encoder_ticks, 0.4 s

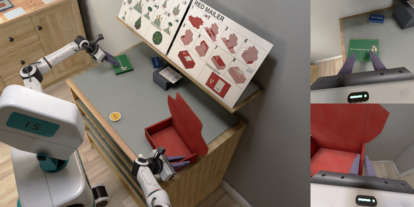R joints 120 26 -127 124 -141 67 -65, 555 -100 65, 83 4 -55, 5 -100 0, 18. L joints 106 91 -100 77 -86 58 -8, 507 660 63, 62 7 -78, 13 -99 2, 57. Torso joints 210. Base. Camera 188 -565 1190, 27 57 -78, 90 -44 -1
3415,2345,602,3464,440,2815,1311,18,3254,3087,914,2928,1070,2708,1961,57,210,0,0,2048

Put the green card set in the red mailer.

3413,2344,601,3464,436,2815,1313,18,3255,2973,896,3004,756,2842,2619,128,211,0,0,2048
